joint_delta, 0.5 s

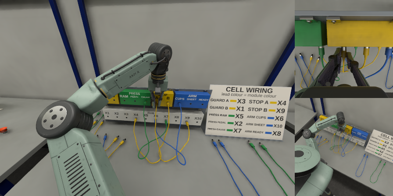R joints -56 113 60 97 -109 -107 -51, 696 15 219, 19 1 -98, 2 -100 -1, 14. Torso joints 573. Base. Camera 246 11 482, 88 10 -46, 12 -99 0

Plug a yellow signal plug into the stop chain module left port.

R513499510481513503512486 B500500500
